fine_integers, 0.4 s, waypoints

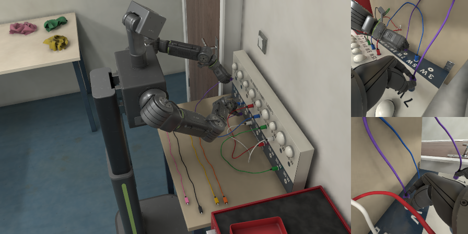R 545 167 53, 71 -12 -69, 0 98 -18, 2, tips 13 29 104, 13 49 105, 6 38 53, -8 36 47, -18 35 43. L 542 325 170, 72 29 -63, 0 91 42, 2, tips 13 -30 104, 14 -50 105, 5 -38 53, -8 -36 47, -18 -35 43. Base. Camera -55 -1282 1440, 13 73 -67, 97 -23 -6
54463,16713,5296,-888,23393,-2054,209,1263,2874,10370,1321,4912,10513,565,3776,5306,-848,3628,4691,-1835,3506,4301,54241,32490,17044,2143,22949,5083,165,1289,-2962,10411,1352,-4991,10540,533,-3784,5252,-807,-3561,4687,-1833,-3535,4252,0,0,0

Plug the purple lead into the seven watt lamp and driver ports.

55742,16642,5289,-949,23326,-1975,0,1591,5300,9288,1827,2585,9373,563,3777,5299,-855,3642,4658,-1805,3508,4310,55468,32402,17001,2144,22947,5080,0,1645,-5438,9255,1821,-2372,9227,528,-3737,5317,-816,-3531,4710,-1795,-3489,4295,3,1,0
